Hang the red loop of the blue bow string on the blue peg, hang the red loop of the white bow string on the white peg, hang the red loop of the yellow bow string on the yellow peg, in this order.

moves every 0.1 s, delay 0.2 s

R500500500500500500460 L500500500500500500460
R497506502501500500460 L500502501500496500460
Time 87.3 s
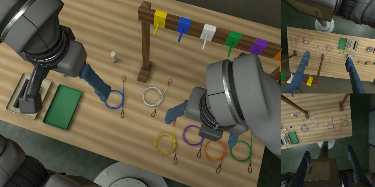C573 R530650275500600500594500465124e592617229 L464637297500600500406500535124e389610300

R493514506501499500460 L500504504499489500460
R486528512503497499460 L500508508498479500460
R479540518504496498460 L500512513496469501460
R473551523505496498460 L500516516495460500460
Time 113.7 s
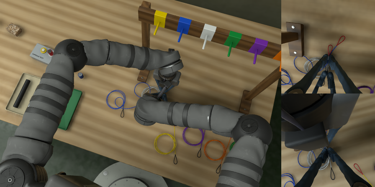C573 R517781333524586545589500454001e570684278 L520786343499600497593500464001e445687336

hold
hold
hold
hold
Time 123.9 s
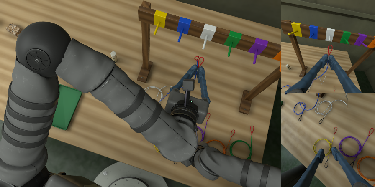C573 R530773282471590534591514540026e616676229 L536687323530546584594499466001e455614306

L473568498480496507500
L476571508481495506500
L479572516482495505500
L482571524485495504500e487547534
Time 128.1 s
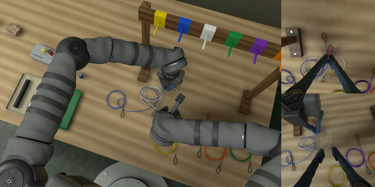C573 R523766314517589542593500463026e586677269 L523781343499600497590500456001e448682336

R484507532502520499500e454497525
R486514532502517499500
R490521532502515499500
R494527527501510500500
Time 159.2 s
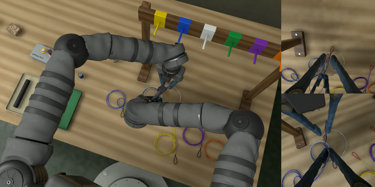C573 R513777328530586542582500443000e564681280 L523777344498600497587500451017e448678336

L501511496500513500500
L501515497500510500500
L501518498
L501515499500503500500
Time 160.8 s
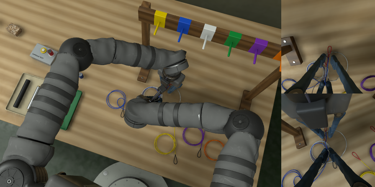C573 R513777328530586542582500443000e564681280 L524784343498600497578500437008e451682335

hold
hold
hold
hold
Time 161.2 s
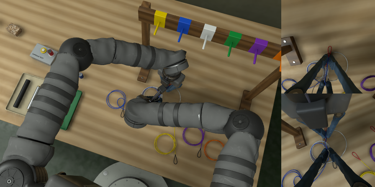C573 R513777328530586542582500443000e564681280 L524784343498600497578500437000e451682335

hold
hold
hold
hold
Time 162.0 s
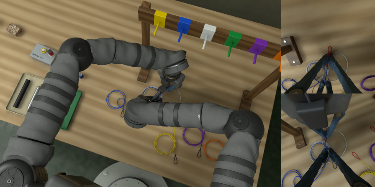C573 R513777328530586542582500443000e564681280 L524784343498600497578500437000e451682335

hold
hold
hold
hold
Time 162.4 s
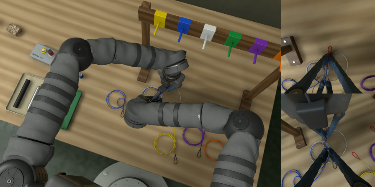C573 R513777328530586542582500443000e564681280 L524784343498600497578500437000e451682335

hold
hold
hold
hold
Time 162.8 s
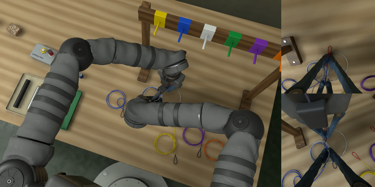C573 R513777328530586542582500443000e564681280 L524784343498600497578500437000e451682335

hold
hold
hold
hold
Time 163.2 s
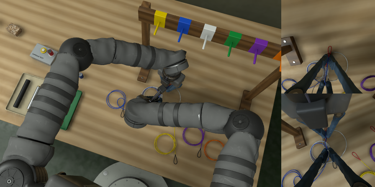C573 R513777328530586542582500443000e564681280 L524784343498600497578500437000e451682335

hold
hold
hold
hold
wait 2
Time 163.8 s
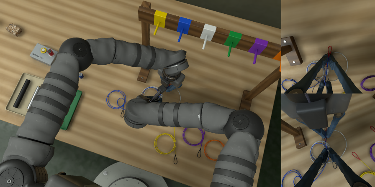C573 R513777328530586542582500443000e564681280 L524784343498600497578500437000e451682335

hold
hold
hold
hold
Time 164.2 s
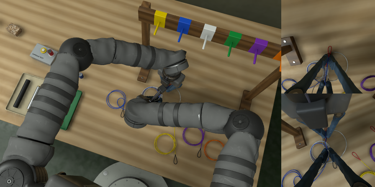C573 R513777328530586542582500443000e564681280 L524784343498600497578500437000e451682335

hold
hold
hold
hold
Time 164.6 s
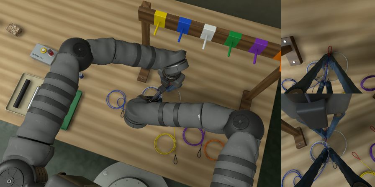C573 R513777328530586542582500443000e564681280 L524784343498600497578500437000e451682335

hold
hold
hold
hold
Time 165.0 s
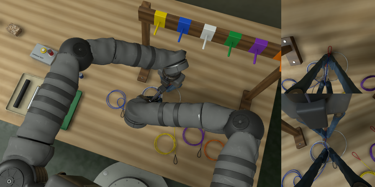C573 R513777328530586542582500443000e564681280 L524784343498600497578500437000e451682335

hold
hold
hold
hold
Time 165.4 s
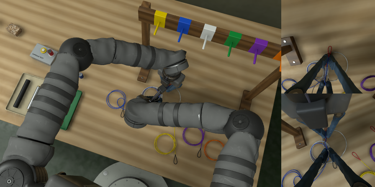C573 R513777328530586542582500443000e564681280 L524784343498600497578500437000e451682335

hold
hold
hold
hold
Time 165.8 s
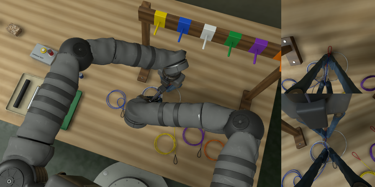C573 R513777328530586542582500443000e564681280 L524784343498600497578500437000e451682335

hold
hold
hold
hold
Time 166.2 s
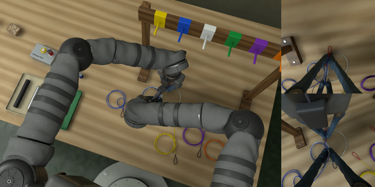C573 R513777328530586542582500443000e564681280 L524784343498600497578500437000e451682335

hold
hold
hold
hold
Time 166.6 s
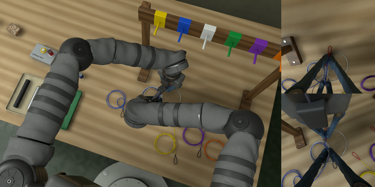C573 R513777328530586542582500443000e564681280 L524784343498600497578500437000e451682335

hold
hold
hold
hold
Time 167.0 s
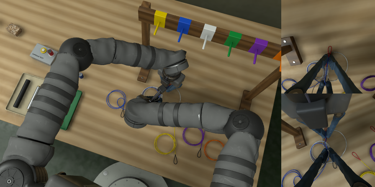C573 R513777328530586542582500443000e564681280 L524784343498600497578500437000e451682335

hold
hold
hold
hold
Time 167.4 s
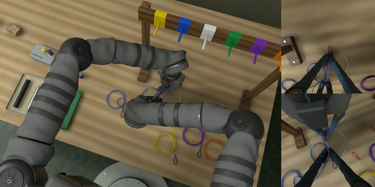C573 R513777328530586542582500443000e564681280 L524784343498600497578500437000e451682335

hold
hold
hold
hold
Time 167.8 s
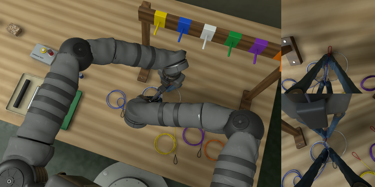C573 R513777328530586542582500443000e564681280 L524784343498600497578500437000e451682335

hold
hold
hold
hold
hold
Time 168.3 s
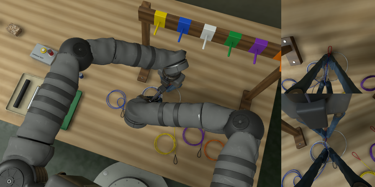C573 R513777328530586542582500443000e564681280 L524784343498600497578500437000e451682335

hold
hold
hold
hold
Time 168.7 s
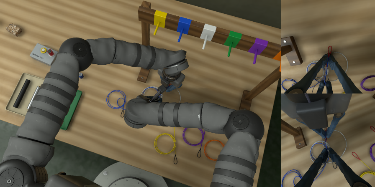C573 R513777328530586542582500443000e564681280 L524784343498600497578500437000e451682335

L500500500500500500511
hold
hold
hold
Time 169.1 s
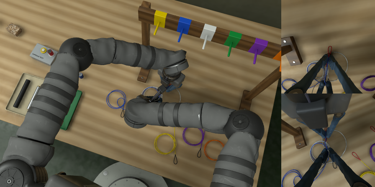C573 R513777328530586542582500443000e564681280 L524784343498600497578500437000e451682335

hold
hold
hold
L499498499
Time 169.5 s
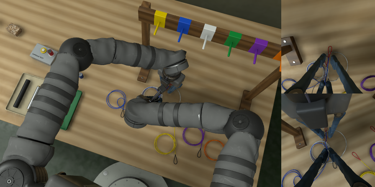C573 R513777328530586542582500443000e564681280 L524784343498600497578500437017e451682335

L498496498
hold
hold
hold
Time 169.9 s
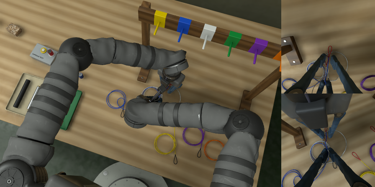C573 R513777328530586542582500443000e564681280 L524783342498600497578500437017e450682335

hold
hold
hold
hold
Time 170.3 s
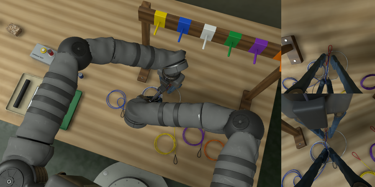C573 R513777328530586542582500443000e564681280 L523783342498600497578500437017e450682335

L500500500500500500483
hold
hold
hold
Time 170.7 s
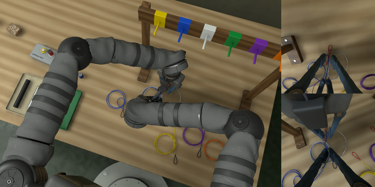C573 R513777328530586542582500443000e564681280 L523783342498600497578500437017e450682335

hold
hold
hold
hold
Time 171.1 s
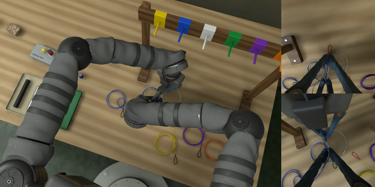C573 R513777328530586542582500443000e564681280 L523783342498600497578500437001e450682335

hold
hold
hold
hold
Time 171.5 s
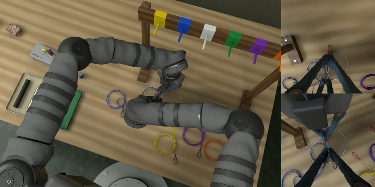C573 R513777328530586542582500443000e564681280 L523783342498600497578500437001e450682335

hold
hold
hold
hold
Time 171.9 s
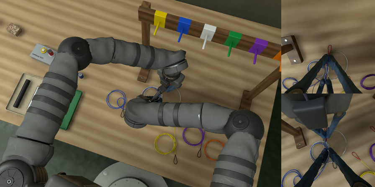C573 R513777328530586542582500443000e564681280 L523783342498600497578500437000e450682335

hold
hold
hold
hold
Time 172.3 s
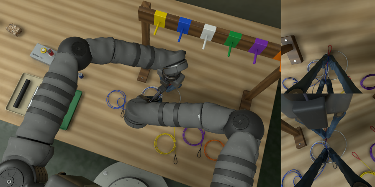C573 R513777328530586542582500443000e564681280 L523783342498600497578500437000e450682335

hold
hold
hold
hold
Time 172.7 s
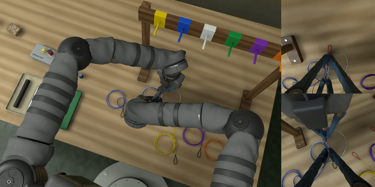C573 R513777328530586542582500443000e564681280 L523783342498600497578500437000e450682335

hold
hold
hold
hold
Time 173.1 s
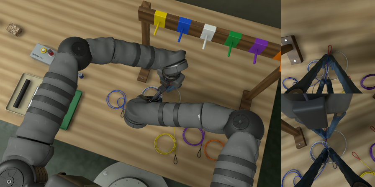C573 R513777328530586542582500443000e564681280 L523783342498600497578500437000e450682335

hold
hold
hold
hold
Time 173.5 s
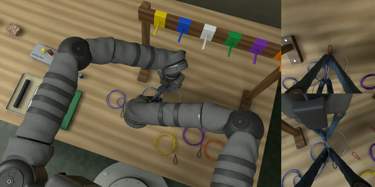C573 R513777328530586542582500443000e564681280 L523783342498600497578500437000e450682335

hold
hold
hold
hold
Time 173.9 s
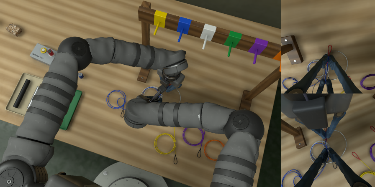C573 R513777328530586542582500443000e564681280 L523783342498600497578500437000e450682335

hold
hold
hold
hold
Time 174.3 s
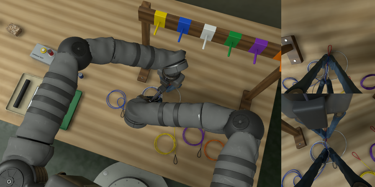C573 R513777328530586542582500443000e564681280 L523783342498600497578500437000e450682335

hold
hold
hold
hold
hold
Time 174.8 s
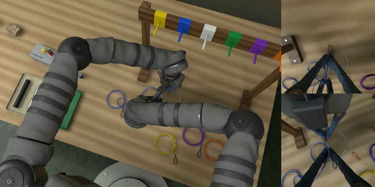C573 R513777328530586542582500443000e564681280 L523783342498600497578500437000e450682335

hold
hold
R500500500500500500526
hold
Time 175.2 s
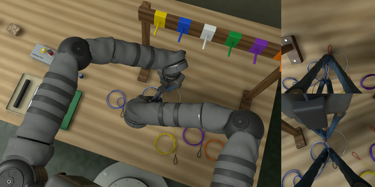C573 R513777328530586542582500443000e564681280 L523783342498600497578500437000e450682335

hold
hold
hold
hold
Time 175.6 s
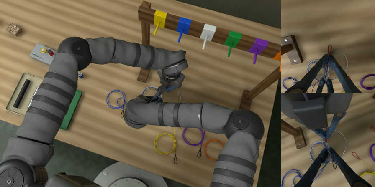C573 R513777328530586542582500443024e564681280 L523783342498600497578500437000e450682335

R500494499
R499478497 L500499500
R504465491500497500500 L500497500
R518460481499492501500e535469485 L500495500
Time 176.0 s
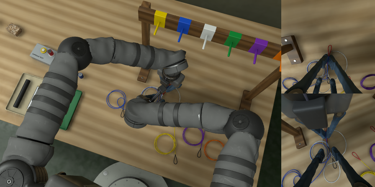C573 R513777327530586542582500443026e564680280 L523783342498600497578500437000e450682335

R532466471497486502500 L500493500
R542477462496481502500 L500491500
R543486458495478502500 L500489500
R539493456494477502500 L500487500
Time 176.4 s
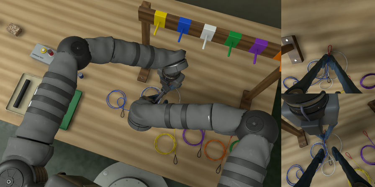C573 R518766322525587543587500450026e577671274 L523781342498600498578500437000e449680335

R534496459494479502500 L500483498500500500500
R526498466495482502500 L498475494502500498500
R519499474496487501500 L496466489504500496500
L492458486507500494500
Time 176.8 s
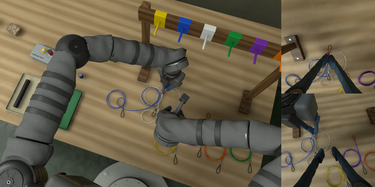C573 R530763309513589543596500472026e595666260 L523777342498600498578500437000e448677336

R505500492498496500500 L488452484510500493500
L484449483511500491500
L482447482513500490500
L483447482513499490500
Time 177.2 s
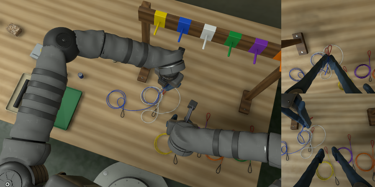C573 R534763304508591541598500481026e599665255 L521764338505600506578500437000e439667337

L485445480514498489500
L487444479515497489500
L489442478516496489500
L491440478517495488500
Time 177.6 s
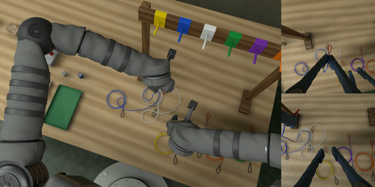C573 R534763303508591541598500481026e600665255 L516748332516597520578500438000e427655337

L494439479517494488500e492457485
L497437482518492488500
L500437486519491488500
L504438491519490489500
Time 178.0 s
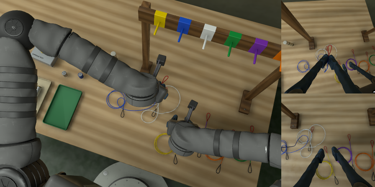C573 R534763303508591541598500481026e599665255 L513729326527588538582500442000e423643333

L506440496520490489500
L508443500520489490500
L510446503521490490500
L510449506521490490500e528459468
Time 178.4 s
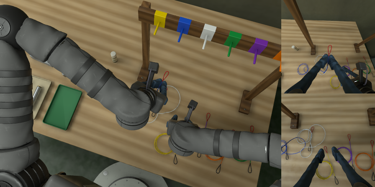C573 R534763303508591541598500481026e599665255 L514710323532575557587500451000e427629326

L510453508521492490500
L509458511522493491500
L509462512522494491500
L508466513521494492500e528472467
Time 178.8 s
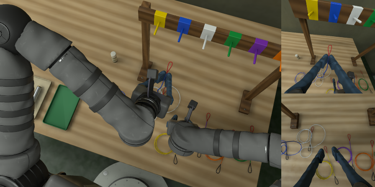C573 R534763303508591541598500481026e599665255 L517695325533557575592500460000e435618317

L508469512519495493500e527473465
L506474511516496494500e524476466
L505481508513497496500e519481472
L503488505e512489482
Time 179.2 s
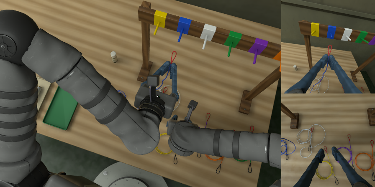C573 R534763303508591541598500481026e599665255 L519685329532537587594500465000e443610306

Le507494490
hold
hold
hold
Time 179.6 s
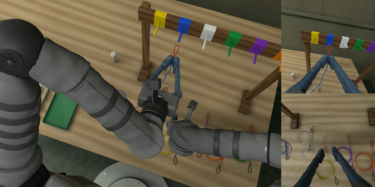C573 R534763303508591541598500481026e599665255 L520681330532528591594500467000e446607302

hold
hold
hold
hold
